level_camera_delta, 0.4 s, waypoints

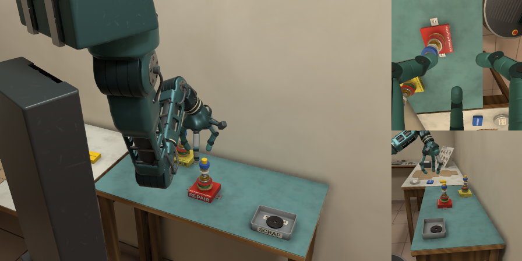R -6 724 1129, 0 100 1, -90 0 -44, 59, tips 0 -38 152, 33 19 152, -33 19 152. Base. Camera 949, -1 50 87, 100 2 0

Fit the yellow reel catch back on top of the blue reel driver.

R499499497499500500501t500500500i500500500m500500500
